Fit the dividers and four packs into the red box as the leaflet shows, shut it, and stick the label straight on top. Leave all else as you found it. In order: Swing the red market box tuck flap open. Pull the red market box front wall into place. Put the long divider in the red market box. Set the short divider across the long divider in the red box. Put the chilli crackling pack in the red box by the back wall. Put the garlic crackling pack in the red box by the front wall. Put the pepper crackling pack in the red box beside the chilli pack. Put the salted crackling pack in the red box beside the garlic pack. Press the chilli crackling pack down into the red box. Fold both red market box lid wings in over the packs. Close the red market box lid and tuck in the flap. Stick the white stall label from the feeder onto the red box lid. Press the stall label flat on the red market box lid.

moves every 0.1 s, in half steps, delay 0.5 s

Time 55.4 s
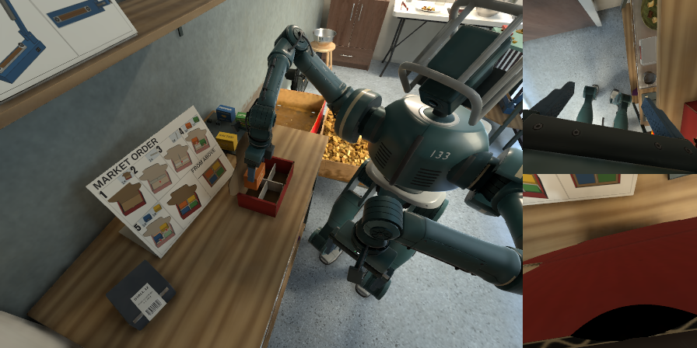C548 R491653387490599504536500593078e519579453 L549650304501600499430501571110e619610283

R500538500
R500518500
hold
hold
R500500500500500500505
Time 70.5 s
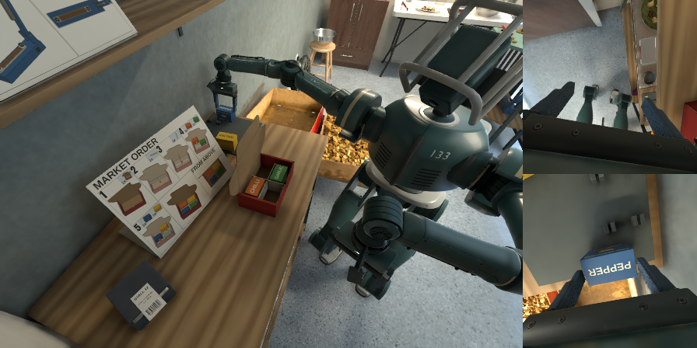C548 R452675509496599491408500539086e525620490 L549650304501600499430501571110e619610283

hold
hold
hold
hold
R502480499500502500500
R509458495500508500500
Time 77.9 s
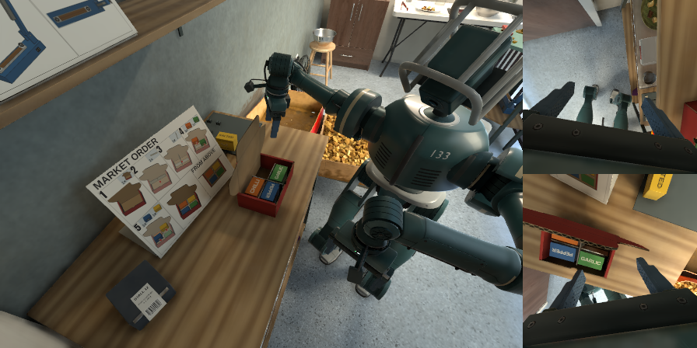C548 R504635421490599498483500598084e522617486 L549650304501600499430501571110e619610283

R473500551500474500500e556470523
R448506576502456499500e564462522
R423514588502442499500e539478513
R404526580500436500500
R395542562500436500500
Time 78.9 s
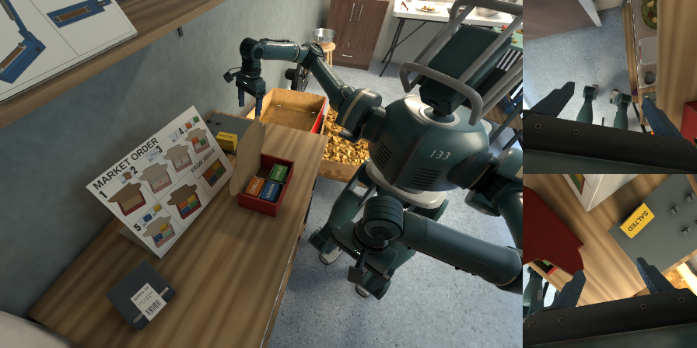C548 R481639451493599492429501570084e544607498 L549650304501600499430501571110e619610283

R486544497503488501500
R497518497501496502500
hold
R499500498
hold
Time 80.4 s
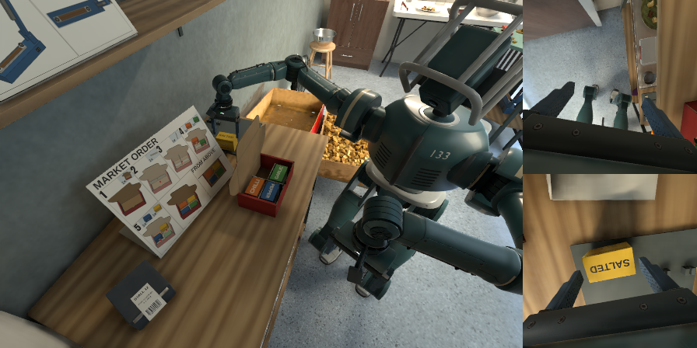C548 R458673456497599490404500527092e529616492 L549650304501600499430501571110e619610283

hold
R500500500500500500497
hold
R500500500500500500497
hold
R500500500500500500497
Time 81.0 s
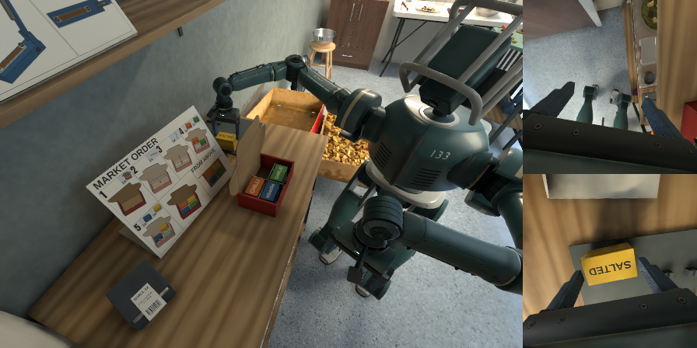C548 R458674456497599490404500527089e529616492 L549650304501600499430501571110e619610283

hold
R500500500500500500497
hold
hold
R500500500500500500497
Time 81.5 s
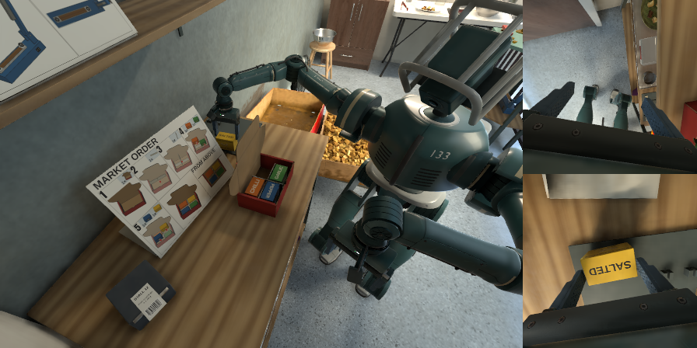C548 R458674456497599490404500527080e529616492 L549650304501600499430501571110e619610283

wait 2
R504474500
R513446501500504500500
R542430507500512500500
R573428512500520500500
R597430512500526500500
R610438507500532500500
R615444498498540501500
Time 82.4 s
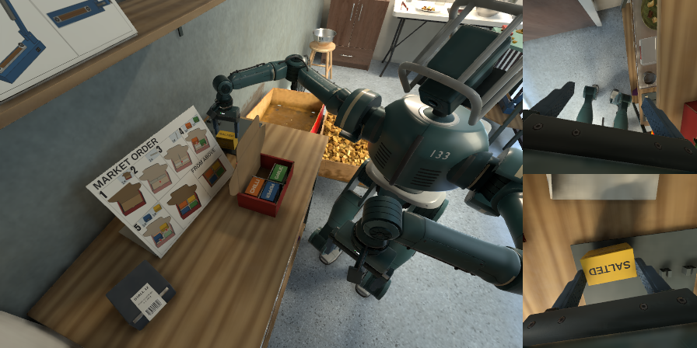C548 R459670456497599490404500528078e529616492 L549650304501600499430501571110e619610283

R618448489497546499500
R614452473499554498500
R607458456499562498500e564496510
R591468441500568500500e521518509
R567478429500570500500e495494498
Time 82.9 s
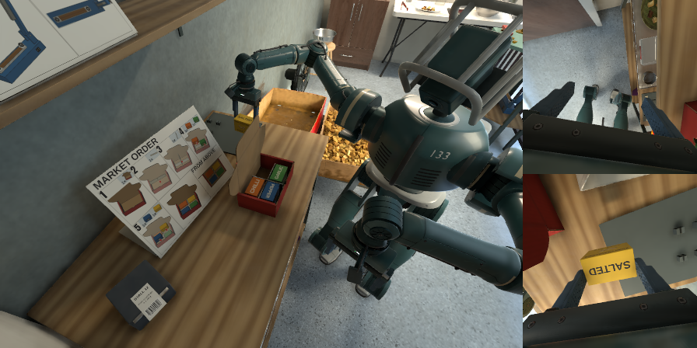C548 R482652459494599491413499550078e548605500 L549650304501600499430501571110e619610283

R538490415497570499500e468456478
R514500404497570499500
R490510403498564501500e408448452
R472518406498554501500e382482449
R462526412498548501500e383490442
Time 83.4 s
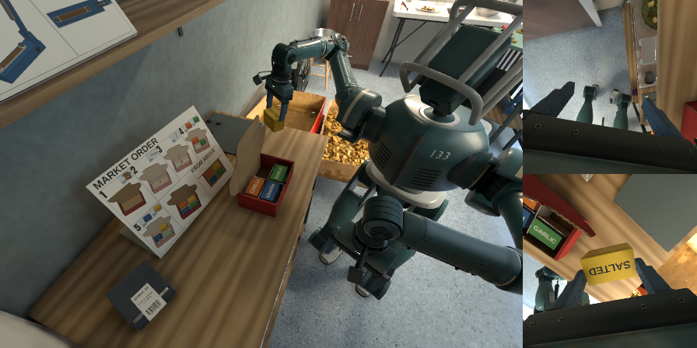C548 R510641448490599496453499588078e568601503 L549650304501600499430501571110e619610283

R454536419498542501500e394496438
R452540426496536501500e402514441
R460544447496526500500e429518457
R472542468497518499500e461508470
R485524484
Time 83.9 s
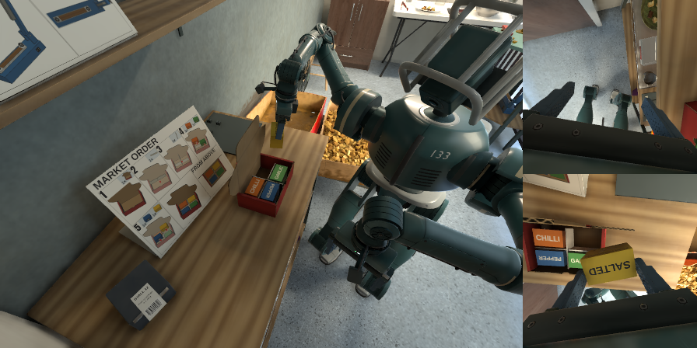C548 R510642423489599502510499599078e549590493 L549651304501600499430501571110e619610283

R495508493498502501500
hold
R500500500
R500502500
R497520499
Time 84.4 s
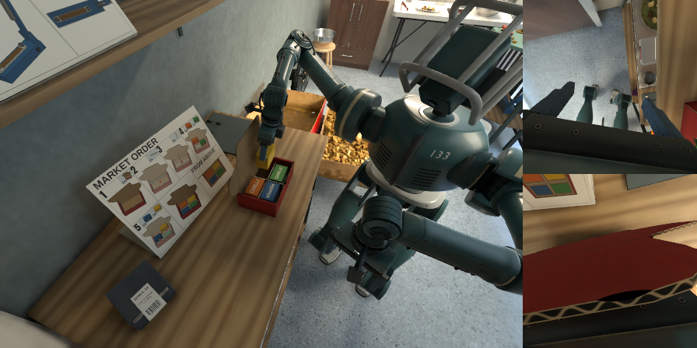C548 R500653410491599505536499593078e527590479 L549651304501600499430501571110e619610283

R496542500
R496560500
R499566498
R501560497
R499548498
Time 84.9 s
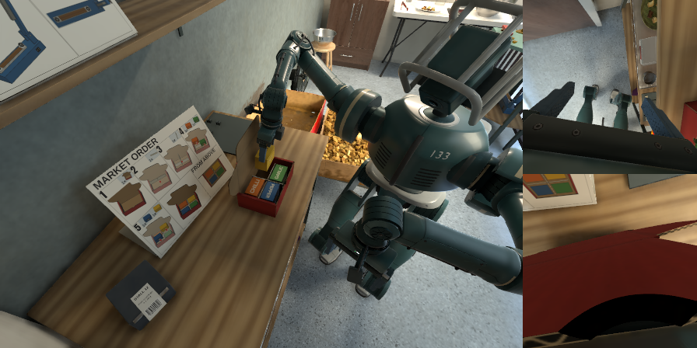C548 R500654409490599504536500593078e527591478 L549650304501600499430501571110e619610283

R499536498
R500524500
R500512500
hold
hold
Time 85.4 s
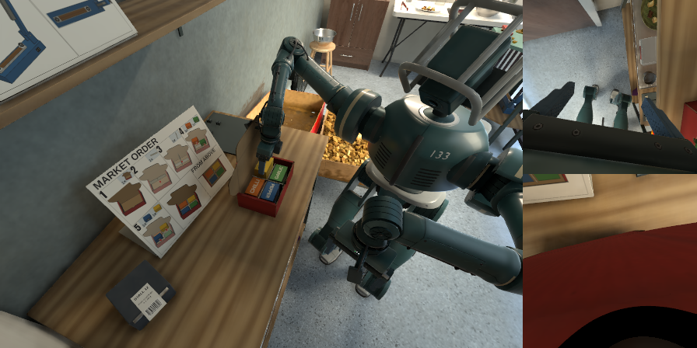C548 R499670409490599504536500593078e522595477 L549650304501600499430501571110e619610283

hold
R500492500
R499486498
R498488494
R496496491500498500500
R497500493
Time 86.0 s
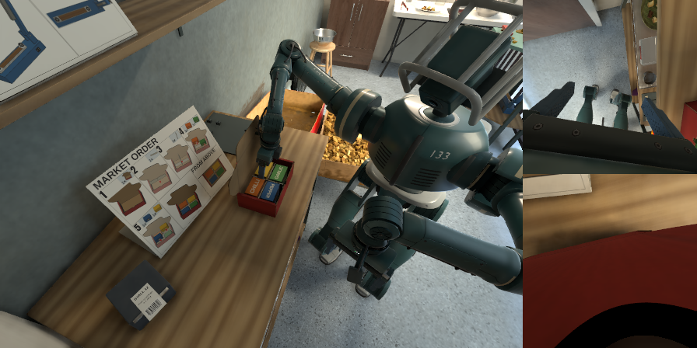C548 R499674408490599504536500593078e520597476 L549650304501600499430501571110e619610283

hold
R503500503
R503504507
R502508506
R501510502
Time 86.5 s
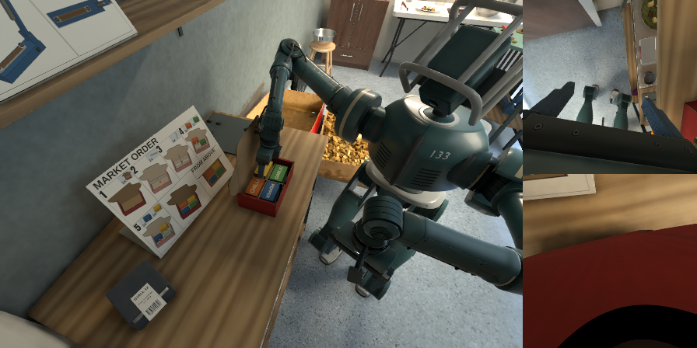C548 R498672407490599504536500593078e520596475 L549650304501600499430501571110e619610283

R500508500
hold
hold
R501502502502500499505
R501496502
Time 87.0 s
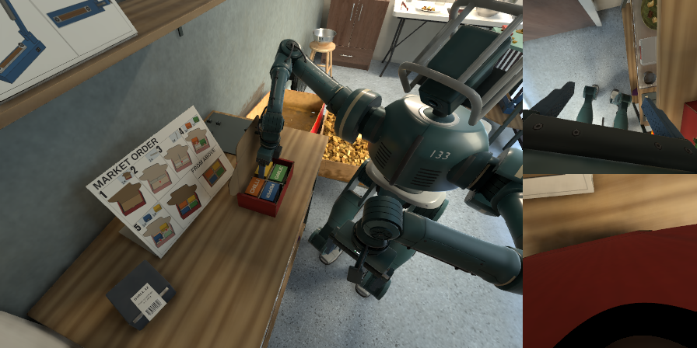C548 R499673408490599503536500593078e520597476 L549650304501600499430501571110e619610283

R500474500
R500450500
R506440498
R514444492500502500500
R528458489
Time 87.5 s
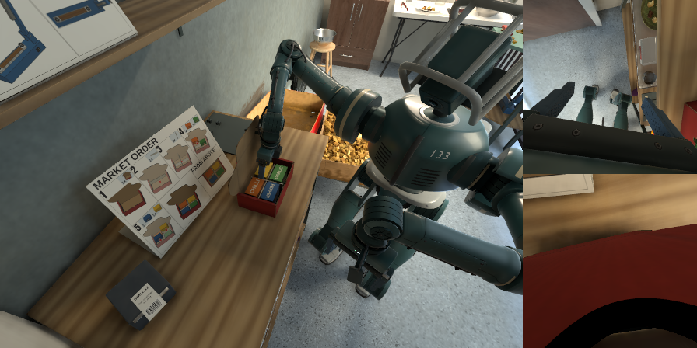C548 R499673408490599503536501593083e520597476 L549650304501600499430501571110e619610283

R538474487
R527490492
R509498496
hold
hold
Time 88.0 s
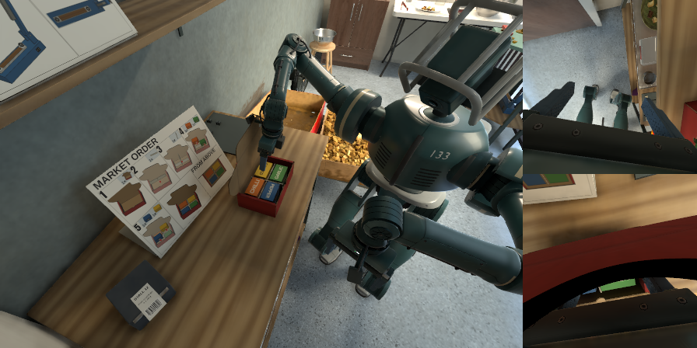C548 R501660407490599504536500593083e524593477 L549650304501600499430501571110e619610283

hold
R500496500e500494500 L500494500e500494500
R500486500e500484500 L500484500e500484500
R500474500e500472500 L500474500e500472500
R500464500e500464500 L500464500e500464500
R500456500e501460502 L500456500e500460500
R500448500e503456501 L500448500e499454503
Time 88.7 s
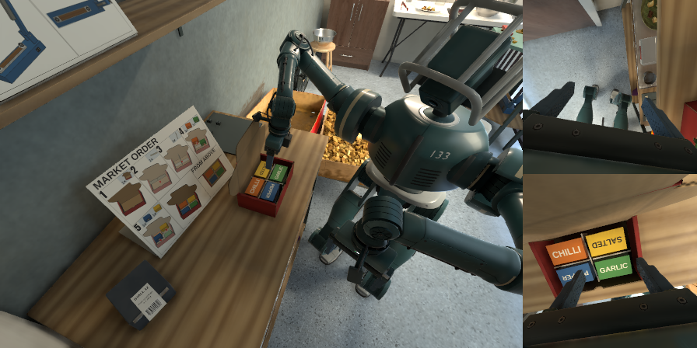C548 R506658405490599504536500593083e525590476 L549650304501600499430501571110e619610283

R500452500e503458501 L500454500e500456500
R500458500e500460500 L500460500e500460500
R500462500e500460500 L500462500e500462500
R500460500e500460500 L500460500e500460500
R500462500e500460500 L501462502e500460500
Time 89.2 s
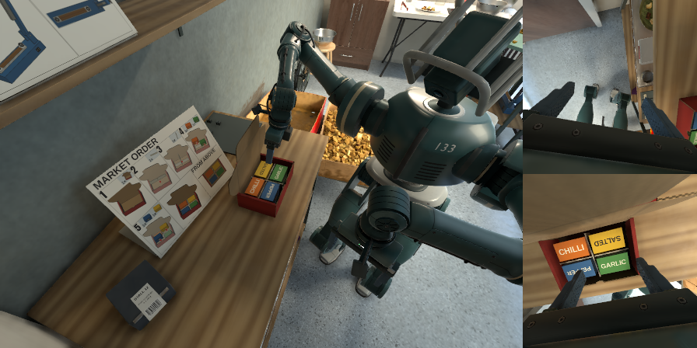C548 R506650405490599504536500593083e525582476 L549642304501600499430501571110e619602283

R500460500e500460500 L500460500e500460500
R500462500e500460500 L500462500e500462500
R500460500e500462500 L500460500e500462500
R500462500e500462500 L500462500e500462500
R500466500e500462500 L500466500e500464500
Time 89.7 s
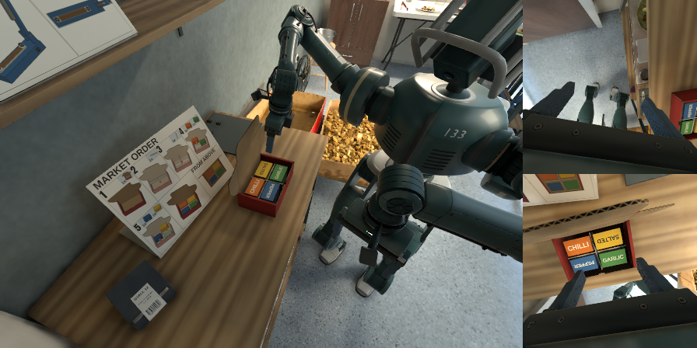C548 R506637405490599504536500593083e525570476 L549630304501600499430501571110e619590283

R500464500e500462500 L500464500e500462500
R500462500e500462500 L500462500e500462500
R500462500e500462500 L500462500e500462500
R500462500e500462500 L500462500e500462500
R500464500e500462500 L500464500e500462500
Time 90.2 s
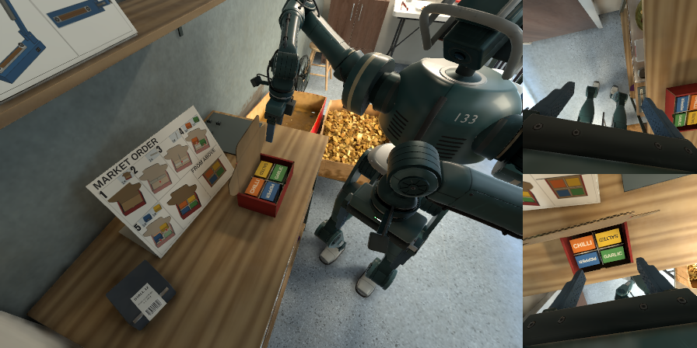C548 R506626405490599504536500593083e526559476 L549619304501600499430501571110e619579283

R500462500e500462500 L500462500e500462500
R500462500e498462501 L500462500e500462500
R500468500e497462499 L500468500e501464497
R500480500e496470500 L500480500e501472497
R500490500e497484499 L500490500
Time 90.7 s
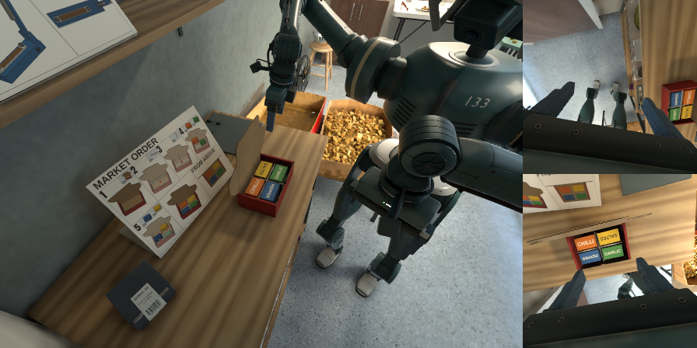C548 R506616405490599504536500593083e526549476 L549608304501600499430501571110e619569283

hold
hold
hold
hold
hold
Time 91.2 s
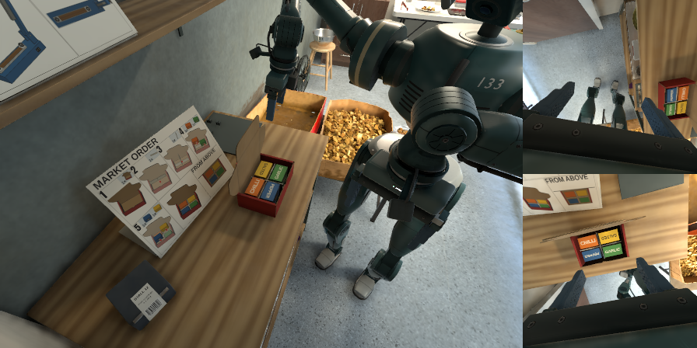C548 R506607405490599504536500593083e525539476 L549600304501600499430501571110e619559283

L500500500
L500502506504500500500
L498504516510500503500
R500500500 L495504526517498504500
L494506534521496505500e505506496
L493504543527496504500e507506495
L493500554534496506500e506514493
